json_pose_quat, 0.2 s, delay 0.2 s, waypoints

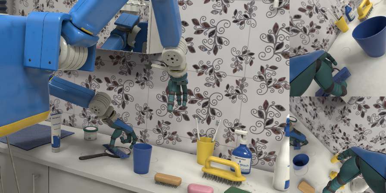R 430 -436 281, 0 0 -100, 100 0 0, 96, tips 15 -12 123, 21 106 124, 4 106 125. L 528 -194 44, 0 0 -100, -84 55 0, 39, tips 15 -9 116, 15 -84 117, 6 -44 74. Camera -741 -814 563, 90 38 -20, 40 -91 6
{"right": {"position": [0.430, -0.436, 0.281], "rotation": [0.001, -0.707, -0.707, 0.000], "gripper": 0.096, "thumb": [0.015, -0.012, 0.123], "index": [0.021, 0.106, 0.124], "middle": [0.004, 0.106, 0.125]}, "left": {"position": [0.528, -0.194, 0.044], "rotation": [0.001, 0.476, -0.879, -0.001], "gripper": 0.039, "thumb": [0.015, -0.009, 0.116], "index": [0.015, -0.084, 0.117], "middle": [0.006, -0.044, 0.074]}}

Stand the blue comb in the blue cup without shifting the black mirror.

{"left": {"position": [0.530, -0.196, 0.013], "rotation": [0.001, 0.478, -0.878, -0.002], "gripper": 0.027, "thumb": [0.016, -0.016, 0.107], "index": [0.017, -0.075, 0.107], "middle": [0.006, -0.043, 0.075]}}
